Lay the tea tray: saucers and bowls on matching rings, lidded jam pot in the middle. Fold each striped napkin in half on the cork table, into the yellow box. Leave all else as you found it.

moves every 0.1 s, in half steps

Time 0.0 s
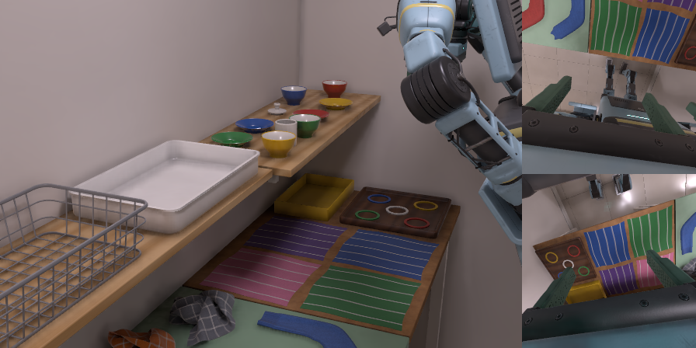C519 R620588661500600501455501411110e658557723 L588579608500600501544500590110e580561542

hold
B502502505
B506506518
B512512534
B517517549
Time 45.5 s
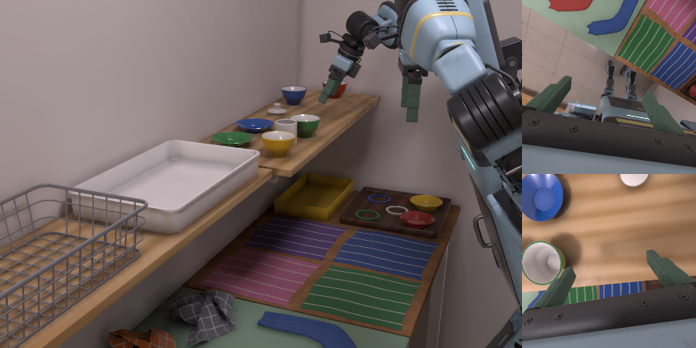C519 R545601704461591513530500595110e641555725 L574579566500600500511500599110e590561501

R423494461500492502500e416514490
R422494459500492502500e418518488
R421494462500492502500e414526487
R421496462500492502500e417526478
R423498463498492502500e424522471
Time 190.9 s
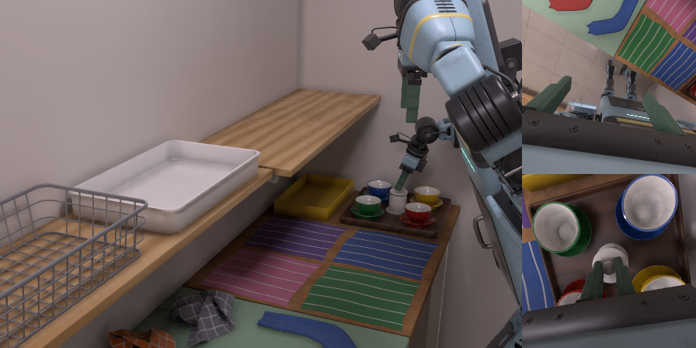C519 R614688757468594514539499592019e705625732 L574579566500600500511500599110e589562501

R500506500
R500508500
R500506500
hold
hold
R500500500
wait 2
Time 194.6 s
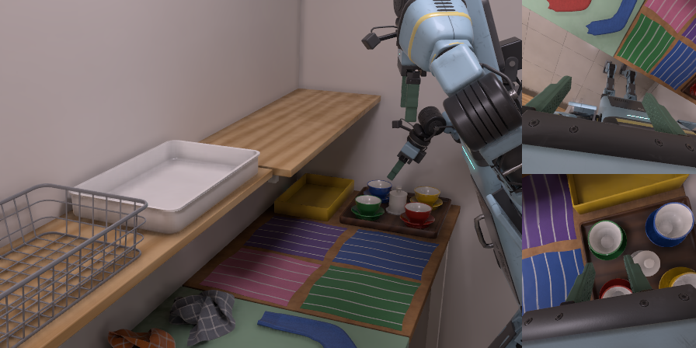C519 R607672741455587520541500591046e707626731 L574579567500600500513500599110e589561501

R506496497 B475517456
B468522445
B466524440
B468522443
B474518453
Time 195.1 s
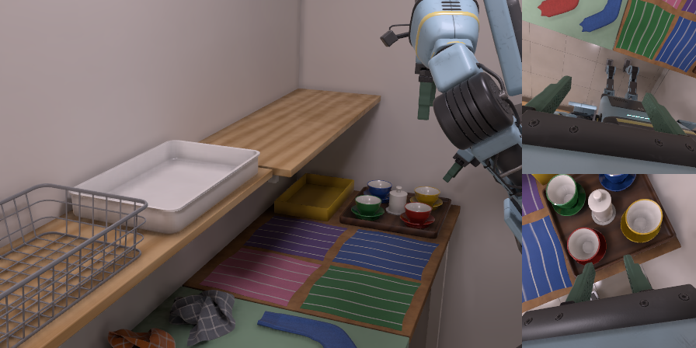C519 R652671733459586530558500581046e746626704 L584579570500600501533500594110e584561503

B482512469
B493505487
hold
hold
hold
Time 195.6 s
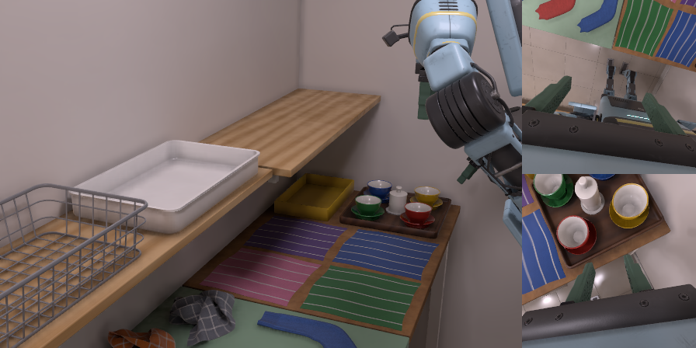C519 R658671732461587531561500579046e755626696 L585579571500600500536500593110e583561503

hold
hold
hold
hold
R496500499 L498504502500498500500
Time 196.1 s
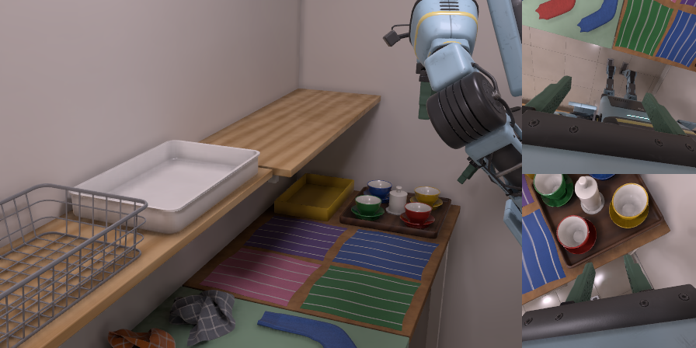C519 R659671731461587531562500579046e755626696 L585579571500600500536500593110e583561503

R489500495500498500500 L496512502500494500495
R472502487500492498500 L485532508502486498500
R455504481500486496500 L476554515504476498494
R443506477500484496500 L468568518504470498500e487522490
R436506476500484496500 L466572518503466496495e487522492
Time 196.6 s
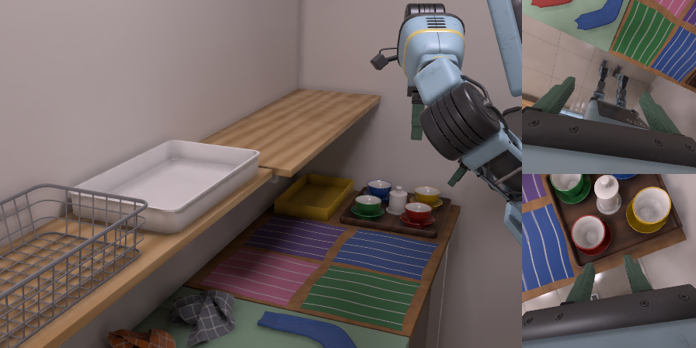C519 R648672727460588527553498585046e748624705 L580592574501600503517497598095e580565502

R436504474500484496500 L466572520503466496500e483524494
R436504472500482496500 L466574520503466496494e481526496
R434506472500482496500 L466576520504466498500e483526496
R434506474500482496500 L466576520504466498495e484526500
R436506474500482496500 L466574520504466498500e482526502
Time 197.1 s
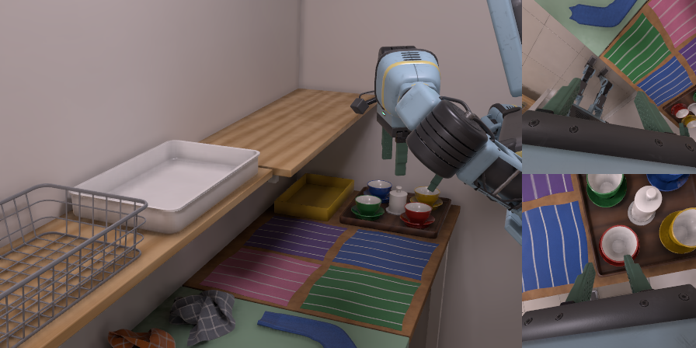C519 R630673720460589520538497592046e730620720 L571613580504600507484494599084e575572501

R436504472500484496500 L466574520504466498495e482526502
R436504472500484496500 L466576520504466498500e482526504
R436506474500482496500 L466576518503464496494e483526506
R436506474500482496500 L466574518503466496500e483526508
R438506474500482496500 L466574520504466498496e483526508
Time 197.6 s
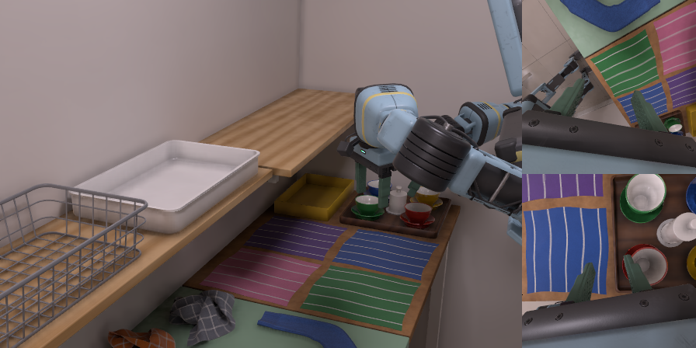C519 R612675712461591513522496597046e708615729 L561634585505599511453493588069e571579503

R440508469500482496500 L468572520504466498500e483526510
R441510465498484496494 L470566520504466498496e485522512
R448516456498484496500 L474562521504466498500
R454518451500482496495 L476556521504466498497
R455520447500482496500e427490499 L478552521504466498500
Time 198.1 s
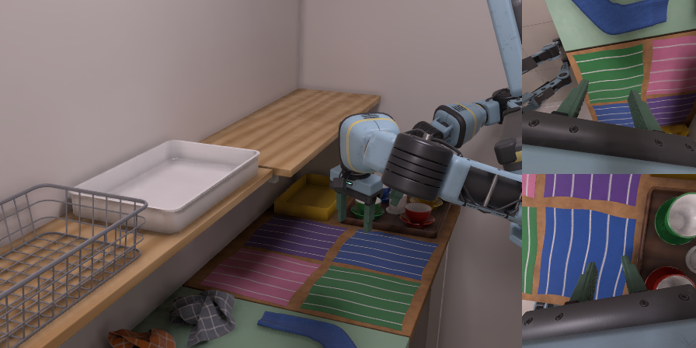C519 R597678701463593506506496600038e687613732 L554651591504599515427492568062e566586507

R455522447500482496500e427494495 L478552521504466498497
R455520447500484496500e426496491 L478552521504466498500
R457522447500484496500e426498487 L480554519504466498496
R455520447500482498500 L480554519504466498500
R455520447500482498500 L478552521506466497497
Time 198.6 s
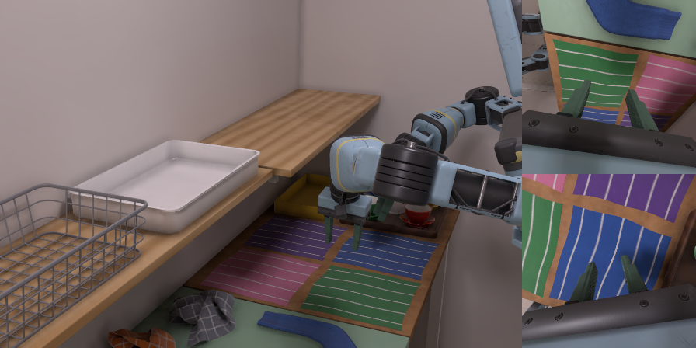C519 R585684687466594500489496599038e666612729 L549665596501598519409493540052e563591512

R455520447500482496500 L478552521506466497500
R455522447500482496500 L478554521503466496496
R455522447500484496500e434504470 L478552521503466496500e487518526
R455522449500484496500e435504468 L480554519504466498497e491516527
R455520449500482496500e439508465 L480552519504466498500
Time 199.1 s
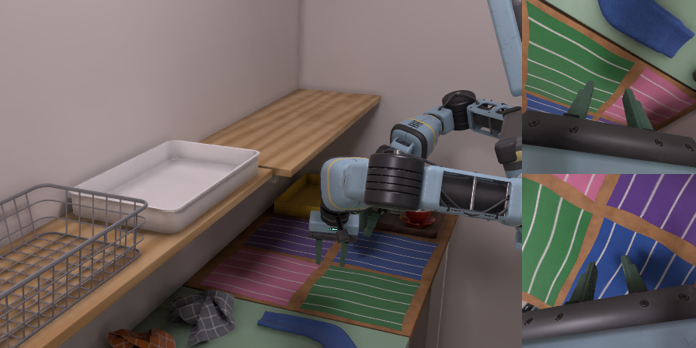C519 R572690673471596494473498596038e647613721 L543680602498597523400496509045e560597519

R457522447500482496500e441512463 L480554521504466498496
R455520447500484496500 L478552521504466498500
R455522447500484496500 L478552521504466498497
R458518451500484498500 L480546519504468498500
R464516458498486498500 L484544516504472498500
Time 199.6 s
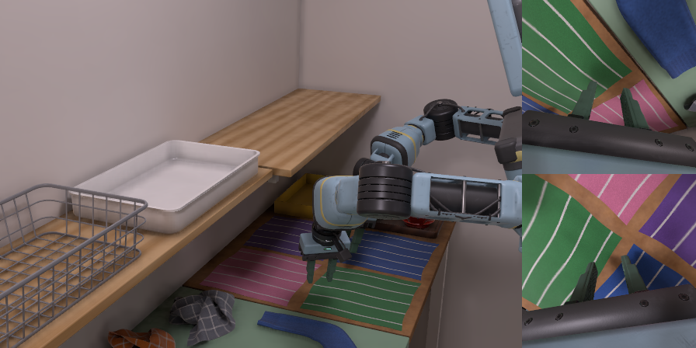C519 R560696659476597489458500591038e631618710 L537694607494597525403499477038e558605527

R476510473498490498500 L489528511502482498500
R489504489 L495512505500492500500
R498502496
L502502500500500500500
R500500500
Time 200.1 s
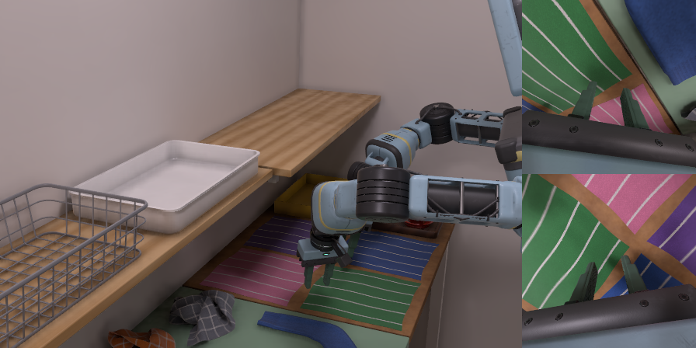C519 R558697656477597488455500589038e628620707 L536697608493597524404500471038e557607530

hold
hold
R500502500
R498504500 L498504500
R494512499 L496512500
R488522498 L496522502
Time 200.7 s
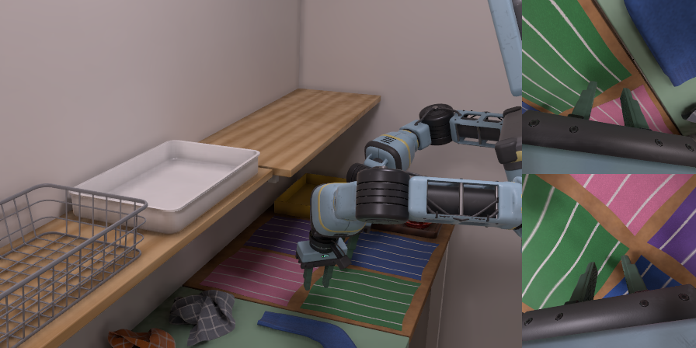C519 R557699656477597488455500589038e628620706 L536699608493597525404500471038e557608530

R483530496 L494528503
R481530496 L494532503
R486528498 L494530501
R490524497 L496524500
R494520499 L498518500
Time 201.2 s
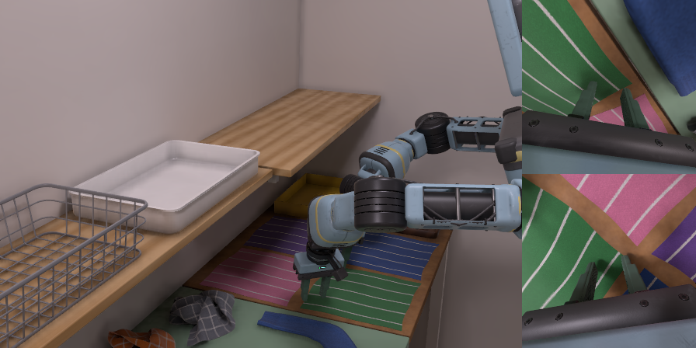C519 R553707655477597488455501589038e625625702 L534706609493597524404500471038e557613532

R498514498 L500514500
R500510500 L500510500
R500508500 L500508500
R500506500
L500502500
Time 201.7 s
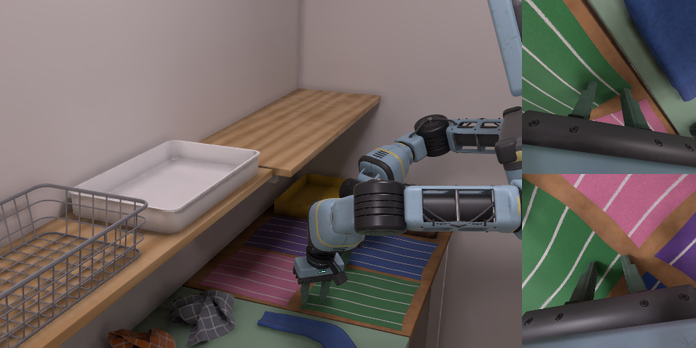C519 R553709655477597488455500589038e624627701 L535709609493597525404500471038e557615533

hold
hold
R500502500 L500502500
L500504500
R500502500
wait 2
R500502500 L500504500
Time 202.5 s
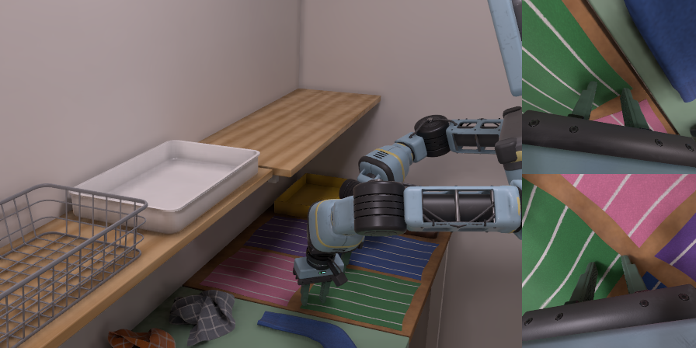C519 R553709655477597488455500589038e624627701 L535709609493597525404500471038e557615533

L500506500
hold
hold
hold
L500502500
L500504500
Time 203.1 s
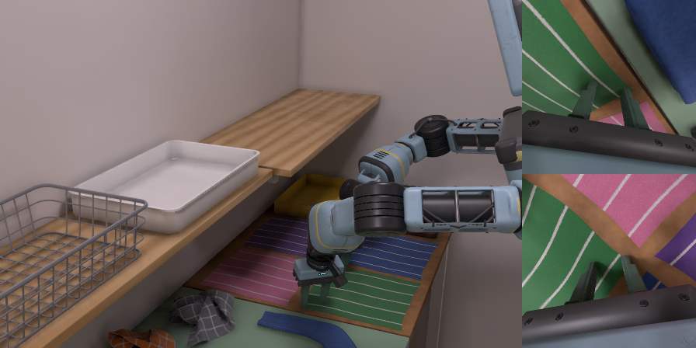C519 R553709655477597488455500589038e624627701 L535710609493597525404500471038e557616533

R500502500 L500504500
hold
hold
R502502498500500500495 L502502502500500500495
L504504501
R503502496500500500494 L504504501500500500495
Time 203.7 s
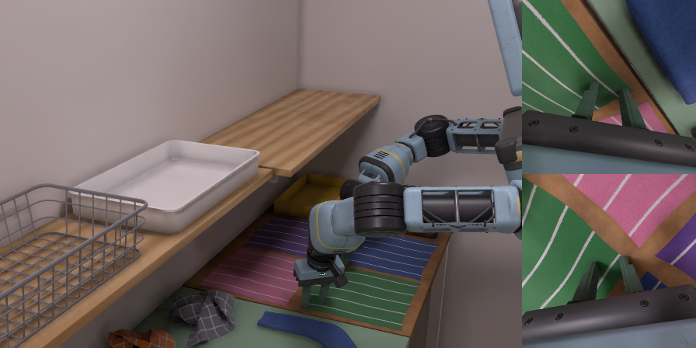C519 R553709655477597489455500589030e624627701 L535710609493597525404500471029e557616533

R503502494500500500494e496494497 L506504503
R503502492500500500493 L506504503500500500495
R503502492 L508504503
R503502494500500498495 L506504501500500500495
R503502494 L508504503
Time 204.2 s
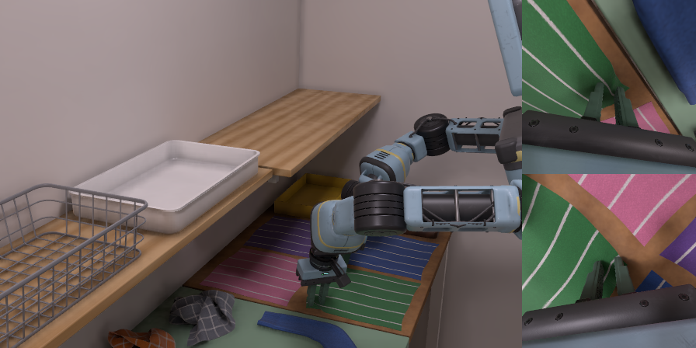C519 R554709654477597489455499589019e624626701 L536710609492597525404499471018e557616534

R503502494498500500495 L506504501500500500495
R503502494 L508504501
R503502494500500500496 L506504501500500498496
R503502494 L508504501
R503502494500500498497 L506504501500500500497
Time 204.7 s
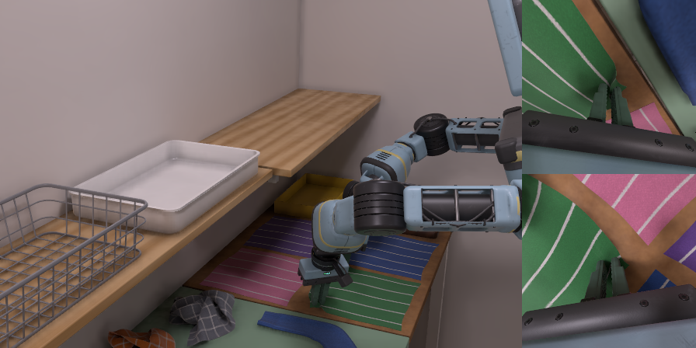C519 R554709652476597489455499589004e623626701 L538710610492597525404500471003e557615534

R503502494 L508504503
R501502496498500500497 L506504501500500498497e501494506
Le500496504
hold
L502504502500500500504
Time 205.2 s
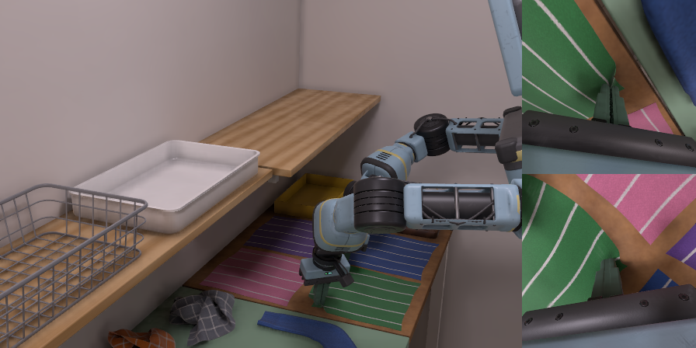C519 R554709652476597488455500590000e624626701 L538710610492597525404500471002e557614535

hold
hold
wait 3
R500498500500498500500
R500494500500496500500
R500488502500492498510
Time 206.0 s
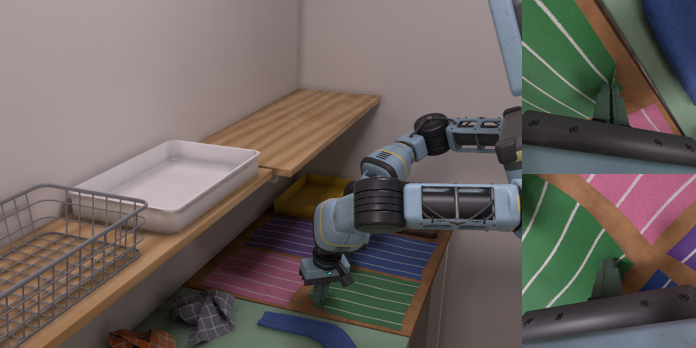C519 R555709651477597488453500588000e624626701 L538710610492597524404499471002e557614535

R500488504502482498509
R499492508504474498516
R501494508504468498500
R501494508502464498514
R501496508502464498500
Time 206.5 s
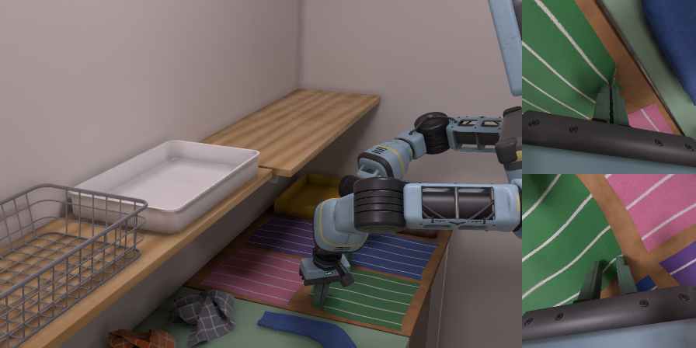C519 R555706653483597485431499572023e624625701 L538710610492597524404499471002e557614535

R503498508504464498508
R503498508504464498500
R501498508504466498507
R501498508504468498500
R501496508504470498500
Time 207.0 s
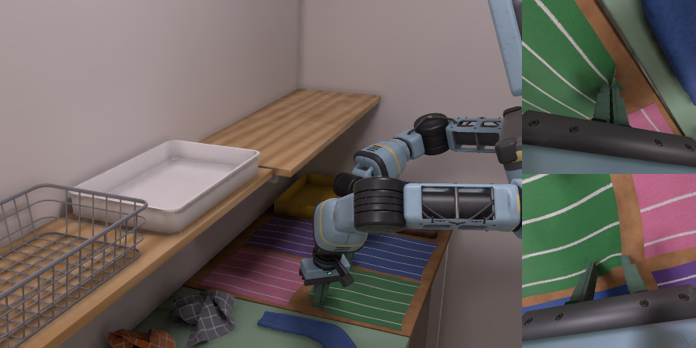C519 R556706656491598484411500546038e623626700 L538710610492597524404499471002e557614535

R500498504502480498500
R500500502500490498500
hold
hold
R502504498
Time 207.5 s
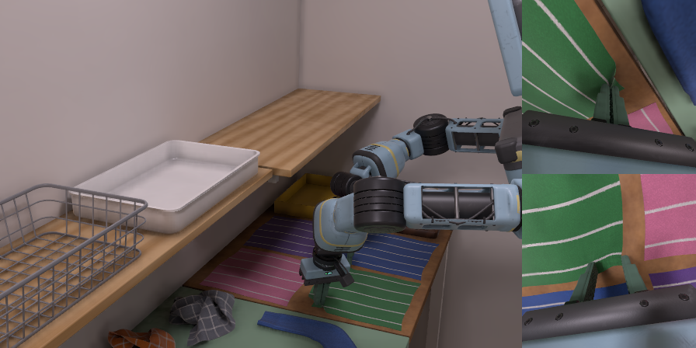C519 R556705656494598484408500539038e623626700 L538710610492597524404499471002e557614535

R503508494
R505514491
R505516491
R505516493
R502512498
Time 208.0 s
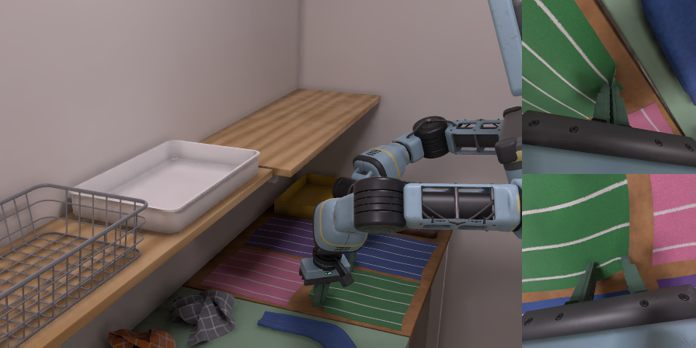C519 R557709654494598484408500539038e623628699 L538710610492597524404499471002e557614535

R500508500
R500506500
hold
hold
R500504500500500500495
R502504500
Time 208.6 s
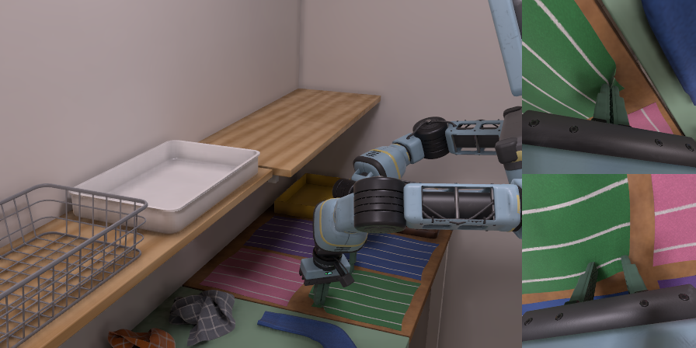C519 R557709654493598484408500540036e622628699 L538710610492597524404499471002e557614535

R504504500500500500494
R506504497500500500494
R506504497500500500494
R506504499500500498494
R504504500500500498494
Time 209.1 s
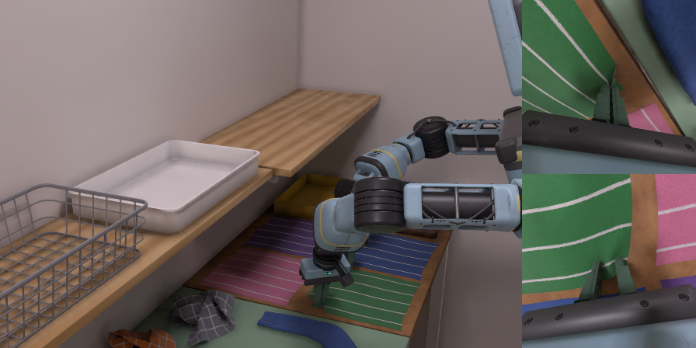C519 R558709653493598484408500540021e623628699 L538710610492597524404499471002e557614535

R504504500500500500494
R506504497
R506504497500500498494
R506504497
R504504500500500500497
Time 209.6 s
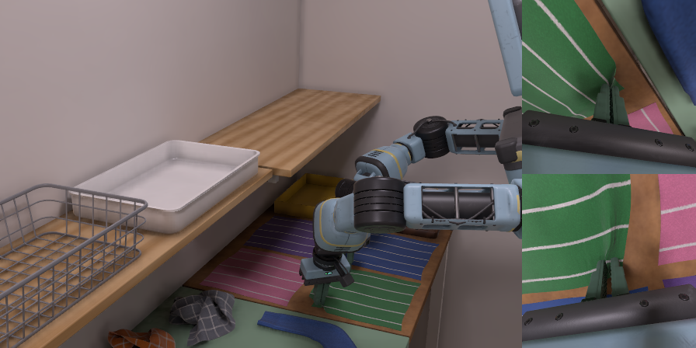C519 R559709653493599484408500540008e623628700 L538710610492597524404499471002e557614535

R506504499
R506504499500500498497e498494500
R504504500500500498500
hold
R504504500500500500504
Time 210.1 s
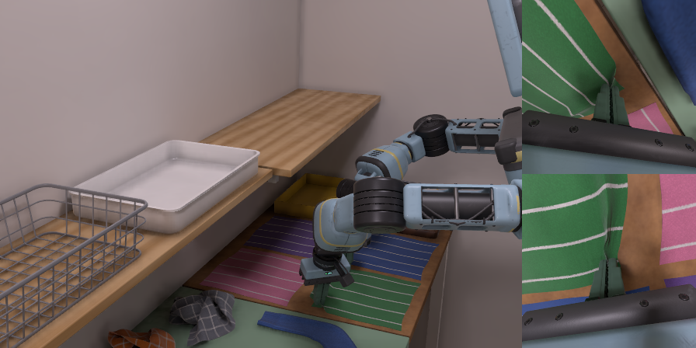C519 R559709653493598484408500540002e623627700 L538710610492597524404499471002e557614535

hold
hold
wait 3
R504502500 L504500500
R504496500 L506496499500504500500
R510482497502500504500 L508482497499512504500
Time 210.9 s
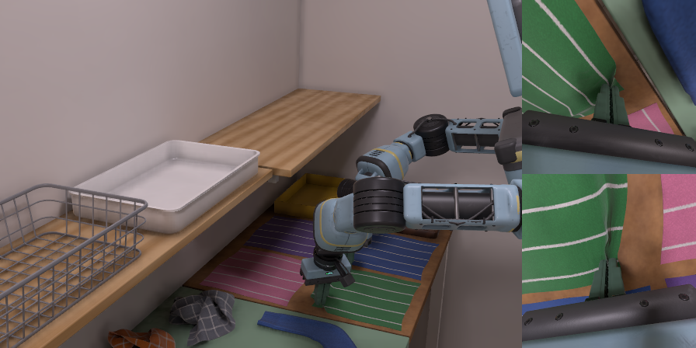C519 R560709653492598484408499540002e623626701 L539710610492597524404499473002e557614534

R515468494503500508500 L515468494499518508500
R521462491503500510500 L525460489499520510500e501476476
R529464488501500508500 L534464484497520508500e502484468
R533468488501500508500 L538468483499520508500e502482469
R536474485503498508500 L542476483499518508500
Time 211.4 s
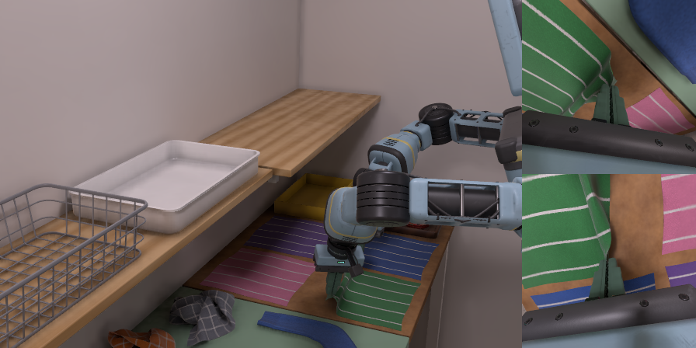C519 R566700650484598486409491540002e628619706 L546701607489596525401491491002e557608527

R540482485503498506500 L546482480499518508500
R538484485503500506500 L546484480499518508500
R542490485501500506500 L548490480499516508500
R542492485501500506500 L548494478499516506500
R542496485503500506500 L548498478501516506500
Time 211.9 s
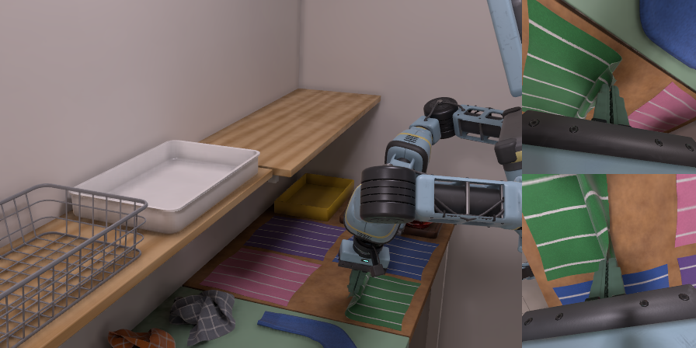C519 R576696646478597488409485539002e632616710 L558697602486595527401484505002e558604522

R540502483503500508500e504494503 L550504478501518508500
R540508483503500508500e504502503 L550510478499518508500e501526476
R540514485503500508500e504512503 L546514478499518508500
R539524487503500508500 L544524478501520510500
R535528490503500508500 L540530483501522510500e500538482
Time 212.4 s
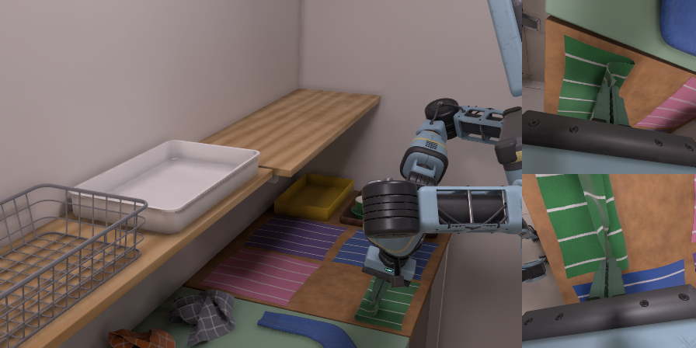C519 R588699641470595490411476538002e633618711 L573700595484594531406476524002e559610516

R529532490503500510500 L531534486501522510500e503552477
R519534494505500509500 L521534487501522510500e507556475
R510526497 L511526491501514506500e505540479
R504514501502500502500 L503516494500506502500e504524487
Le503510494
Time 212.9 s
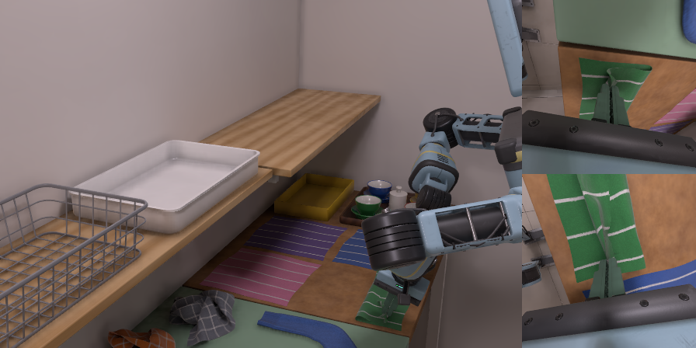C519 R592705639464593492412469537002e633625711 L578706593483592536412469537002e560621511

R500502504
hold
L498502498
hold
R500502504499500494500 L498502498496500497500
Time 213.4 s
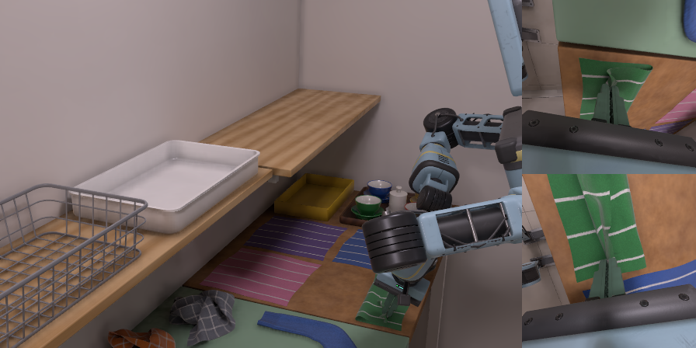C519 R593705639465593492412470537002e633625711 L579706593483592536412470537002e560622510

R499504504497500490500 L498504498495500491500
R497506504496500484500 L498508498492500485500
R499508504493502479500 L498510496489500479500
R499508504491502477500 L498508498489500475500
R497508504491500477500 L498508500489500475500
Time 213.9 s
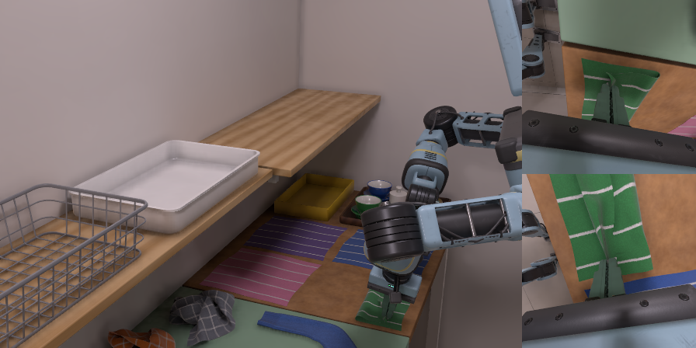C519 R593707639480597485409488539002e633623711 L579708593500596529409488539002e559619513

R497508504494500481500 L498506500490500481500e495482521
R498506502496500486510 L498504498493500489510
R504502501499500492508 L503502496495500495508
R511500495500500498510 L509502495500500498507
R515500492 L515500494
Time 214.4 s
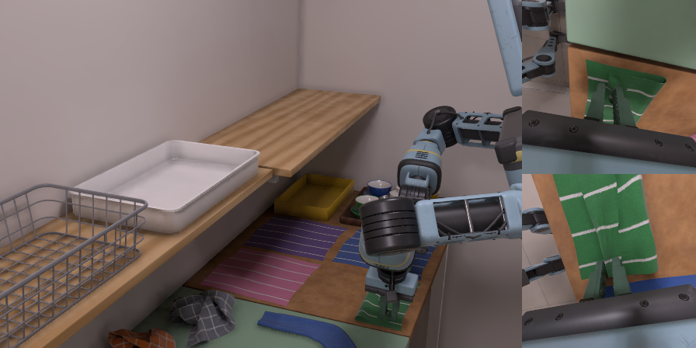C519 R594708639488598483408496539012e632623710 L580709592507597525408496540018e559617515

R517500492500500500512e498496500 L517500494500498500510
R517500494 L517500494
R519500492500500500507 L519500492500500500507
R519500492 L519500492
R521500491500500498507 L519500492500500500507
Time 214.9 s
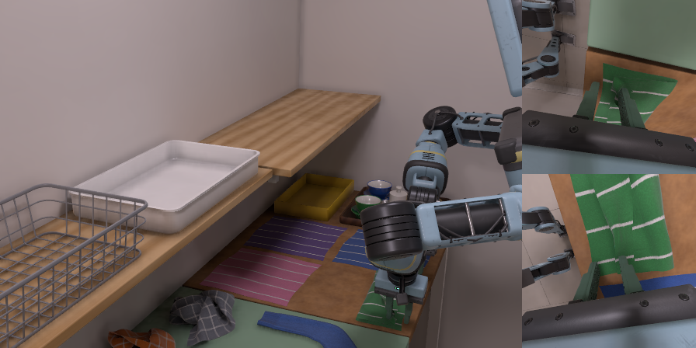C519 R599708636488598483408496539037e633623711 L585709590506597525408496539037e559618513

R521500491 L519500492e500498500
R517500492 L517500494
R511500495 L512500497
hold
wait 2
R500498502 L500498500
